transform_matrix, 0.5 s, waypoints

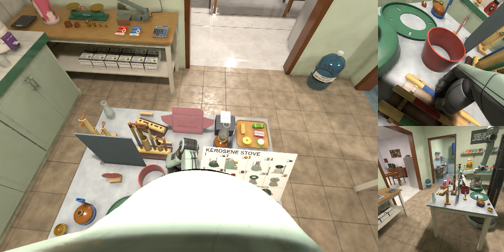R 437 111 33, 2 -31 -95, -6 95 -31, 9, tips 20 42 148, 31 70 150, 8 70 150, -13 49 77. Base. Head 9 57. Camera 99 10 1026, 53 8 -84, 15 -99 0
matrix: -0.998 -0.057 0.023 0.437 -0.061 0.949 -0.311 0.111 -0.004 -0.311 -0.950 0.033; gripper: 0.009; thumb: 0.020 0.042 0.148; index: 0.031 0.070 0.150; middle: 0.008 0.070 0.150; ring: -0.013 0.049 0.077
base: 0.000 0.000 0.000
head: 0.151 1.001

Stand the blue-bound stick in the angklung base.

matrix: -0.998 -0.057 0.024 0.437 -0.062 0.949 -0.311 0.111 -0.005 -0.311 -0.950 0.041; gripper: 0.000; thumb: 0.023 0.066 0.139; index: 0.029 0.056 0.145; middle: 0.007 0.058 0.145; ring: -0.013 0.049 0.072
head: 0.152 1.001
